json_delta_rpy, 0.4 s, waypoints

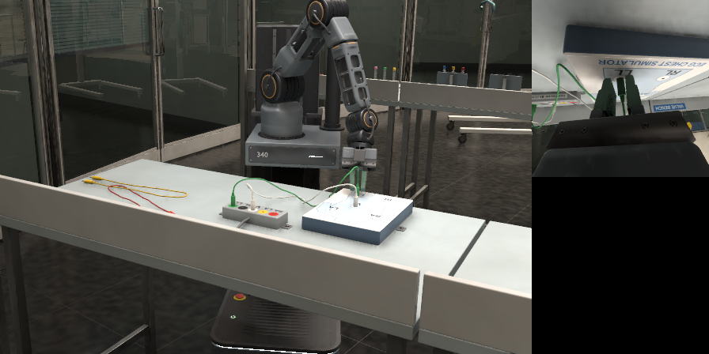R 418 249 67, 50 -3 -86, 6 100 0, 19. Base. Camera 2110 188 598, -95 -11 -29, -12 99 1

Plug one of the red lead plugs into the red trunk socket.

{"arm": {"position": {"x": -21.4, "y": -6.1, "z": 36.3}, "rotation": {"roll": -0.1, "pitch": 1.2, "yaw": -2.2}}}
